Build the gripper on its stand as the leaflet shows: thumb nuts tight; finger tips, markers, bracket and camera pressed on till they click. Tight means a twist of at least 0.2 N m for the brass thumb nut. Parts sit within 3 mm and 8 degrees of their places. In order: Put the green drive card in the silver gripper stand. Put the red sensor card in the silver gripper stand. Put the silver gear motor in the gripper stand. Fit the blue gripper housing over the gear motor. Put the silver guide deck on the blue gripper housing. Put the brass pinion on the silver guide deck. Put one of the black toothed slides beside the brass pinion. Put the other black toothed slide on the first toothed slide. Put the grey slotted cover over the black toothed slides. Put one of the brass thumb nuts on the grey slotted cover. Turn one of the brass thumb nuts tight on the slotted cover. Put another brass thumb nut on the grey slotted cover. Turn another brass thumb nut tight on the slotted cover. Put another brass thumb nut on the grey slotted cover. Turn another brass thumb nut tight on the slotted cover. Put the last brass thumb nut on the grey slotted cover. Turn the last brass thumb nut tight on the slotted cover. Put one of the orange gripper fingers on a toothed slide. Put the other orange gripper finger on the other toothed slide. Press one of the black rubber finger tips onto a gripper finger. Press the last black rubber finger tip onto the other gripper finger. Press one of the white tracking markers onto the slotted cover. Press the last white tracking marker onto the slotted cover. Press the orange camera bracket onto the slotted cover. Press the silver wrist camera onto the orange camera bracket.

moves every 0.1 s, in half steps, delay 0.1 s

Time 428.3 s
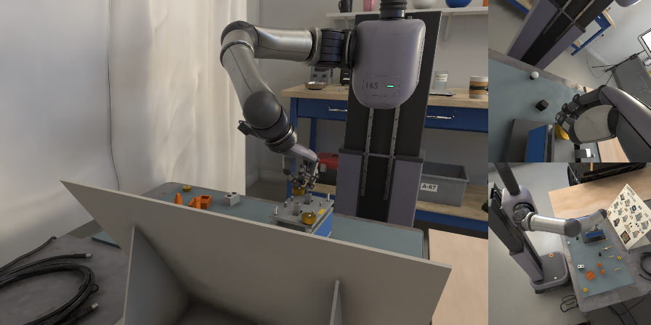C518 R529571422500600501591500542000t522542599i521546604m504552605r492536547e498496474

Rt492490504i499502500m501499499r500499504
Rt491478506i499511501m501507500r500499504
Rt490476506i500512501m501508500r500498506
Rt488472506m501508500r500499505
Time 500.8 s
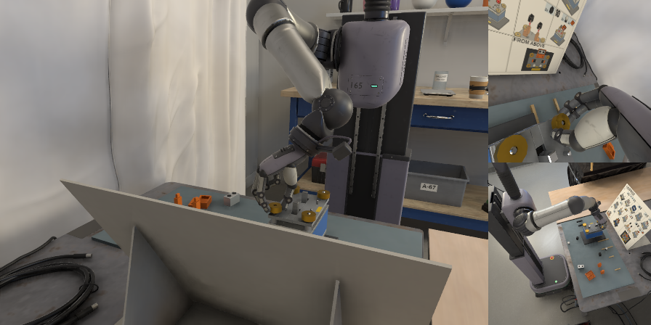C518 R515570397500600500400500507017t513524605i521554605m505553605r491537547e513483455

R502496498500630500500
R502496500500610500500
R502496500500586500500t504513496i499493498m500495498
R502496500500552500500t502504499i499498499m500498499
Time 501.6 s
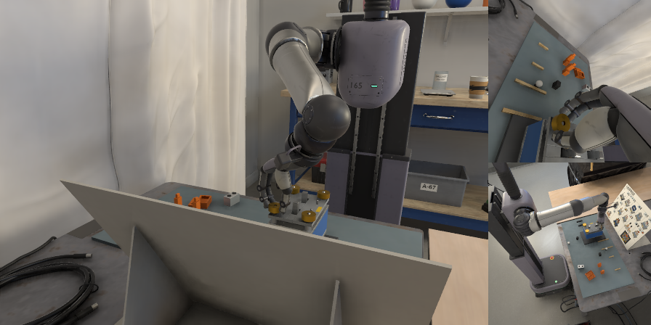C518 R515569397500600500443500582022t511522605i521556605m505556605r491537547e523498447

Ri500503500m500502500
Rm500501500r500499502
R504498501500496500500m500501500r500498505
R504490501500478500500t501500500i499500500r501498505
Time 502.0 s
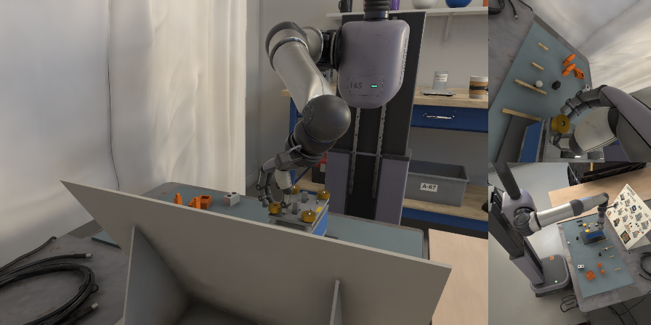C518 R515569397500600500443500582028t512519605i521559605m505558605r491536547e523498447

R502480500500454500500r501498506
R502472502500420500500
R502470502500394500500r500500503
R502478502500376500500r500500502
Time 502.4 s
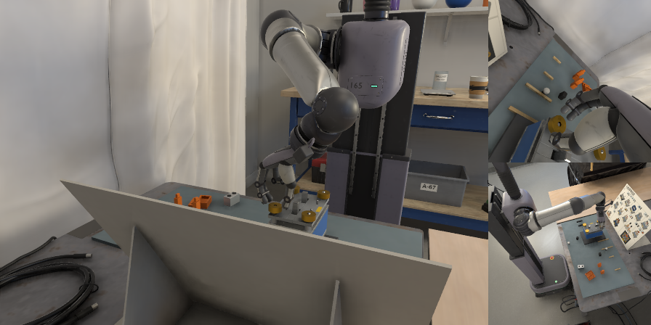C518 R515566397500600500419500559028t512519605i520559605m505559605r492534554e521492449

R502488502500370500500
R504496503500370500500
R503498505502370500500
R503498505502370498500
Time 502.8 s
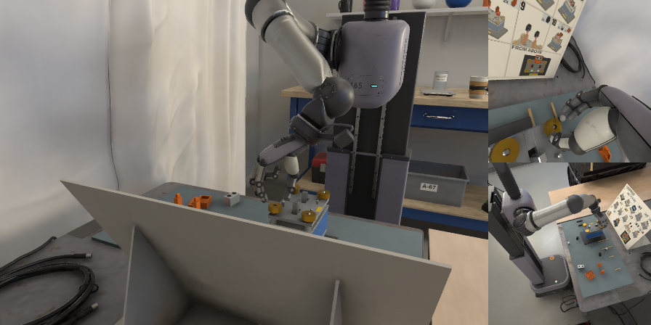C518 R515564397500600500401500485028t512519605i520559605m505559605r492534555e512480457

R504498503500370498500
R504498503500370498500
R504498503500370500500
R502498502500374500500
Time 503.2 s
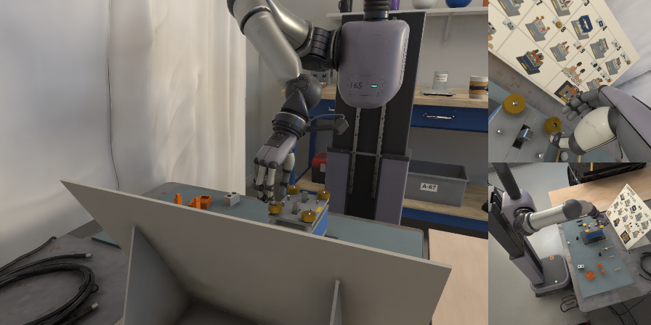C518 R515564397500600501442501418028t512519605i520559605m505559605r492534555e502474468

R501502504500378498500
R502502500498396498500
R499494494496416499500e613432437
R498488491494432501500e612452433
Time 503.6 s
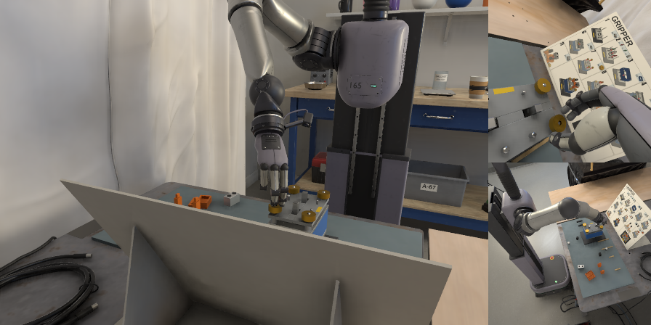C518 R516566399501600502509502400028t512519605i520559605m505559605r492534555e502469472

R497490495498438500500e580482449
R500500500500428500500e541516459
R500512502502404500500
R502522502502396500500
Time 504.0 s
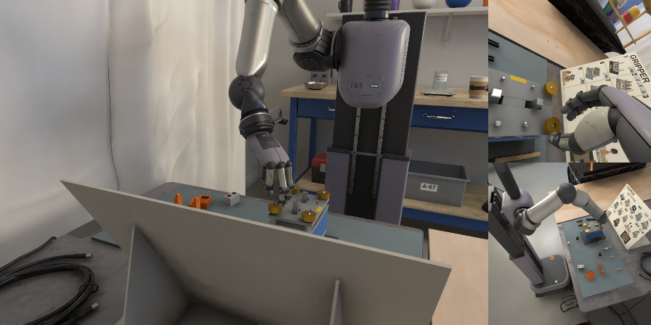C518 R515565397500600499549500413028t512519605i520559605m505559605r492534555e517464462

R502528502502406498500
R502524502502434498500
hold
R504504503500488500500
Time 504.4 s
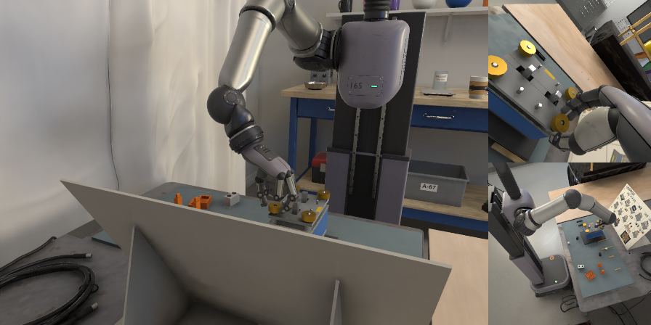C518 R515569397500600501586500449028t512519605i520559605m505559605r492534555e516475456

hold
hold
R502498500
Rt500506500i500495500m501496500
hold
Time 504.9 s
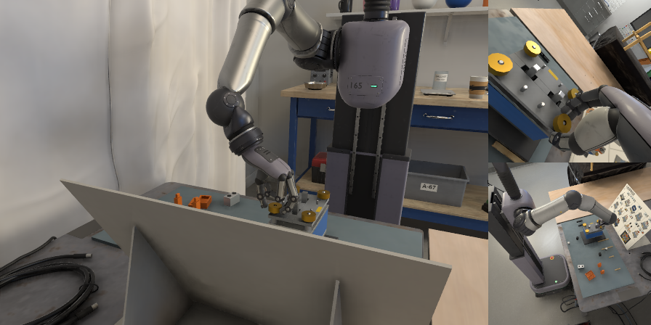C518 R515570398500600501587500451028t512519605i520559605m505559605r492534555e516476455

Rm500496500
Rt500505500i500500499m500501500
Rt500504499i500498500m500498500
Rt501510497i499495499m500495498r500500498
Rt501515495i499491498m500491497
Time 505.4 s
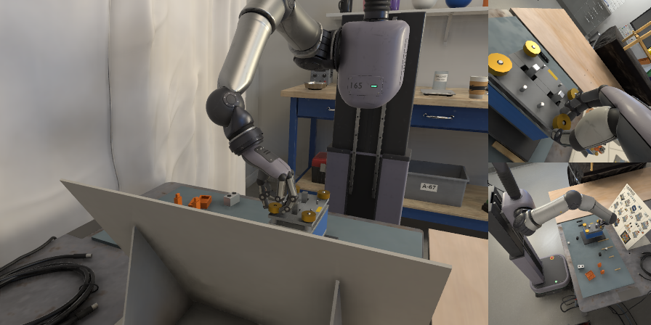C518 R515569398500600500587500451020t513524605i520557605m505557605r492534555e516476455

Rt501516494i499491497r500500497
R502498500500512500500t501516495i499490498m499491497e506490501
R502498500500534500500i499491498m499491497r500500498
R502496498498566502500r500500498
R502496498498598502500r500500498e491450533
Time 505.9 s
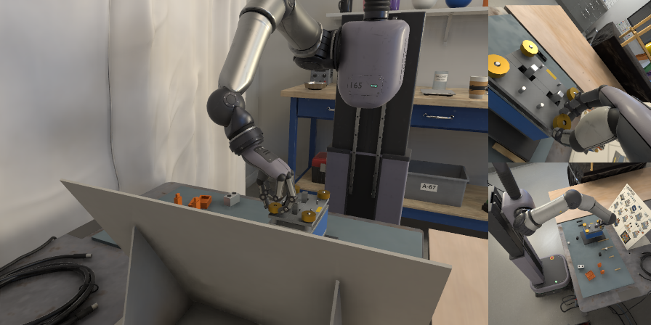C518 R515570398500600501583500445018t512525604i520554606m505556605r492534552e517475456

R502498500500608500500
R502498502500592500500t501517494r500500498
R502500502502572500500
R505502503502558500500
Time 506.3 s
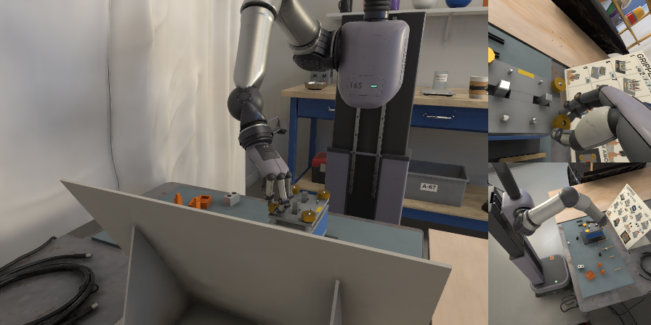C518 R515569397500600499540499408018t513524605i521554605m505555605r492534550e513468462

R504500503502554500500r500501498
R499498504502568500500
R498498502502596502500t505516495i498494498
R498498500500622502500
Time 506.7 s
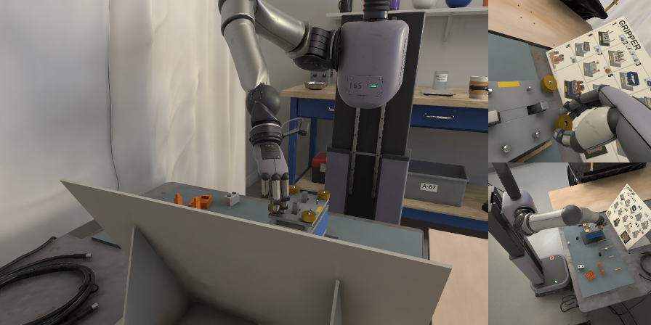C518 R516570398501600501504501400017t510526604i521553605m505557605r492535548e495477474

R500498500498634502500i498492497m500490496r499501499
R500498500495636503500
R500498500497636504500
R502498500499638504500
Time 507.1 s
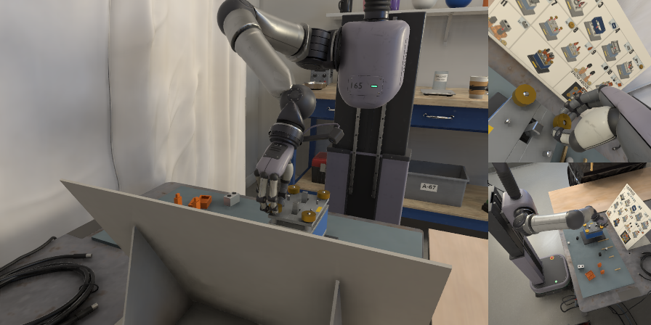C518 R515570397501600501434501425017t514525604i520554605m505556605r491535547e497484469

R502496500500638502500t500516495m500492498r500501500e563542431
R502496502500636502500
R502496502500636502500
R502498502502636502500
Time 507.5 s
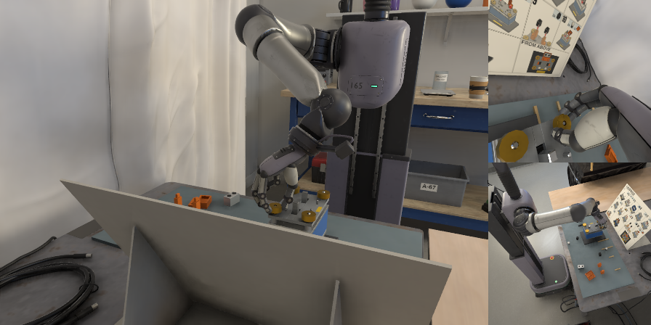C518 R515570397501600500400501499017t513525604i520554605m505555605r491536547e508490457

R502498502502636500500
R502498502500624500500
R504496503500600500500
R504496503500568502500t500509498i499496499m500496498
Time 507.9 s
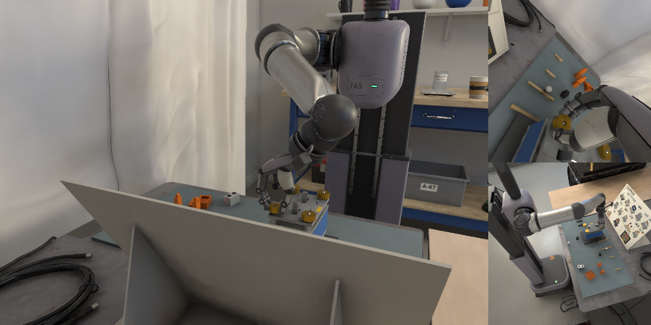C518 R515570397500600500431500572017t513525604i520554605m505555605r491537547e519500449

R504498503500536502500t499500500i500499500m500499500
Rt500498500i500501500m500502500
Rt500497500i500503500m500503500
Rt500497500i500504500m500504500
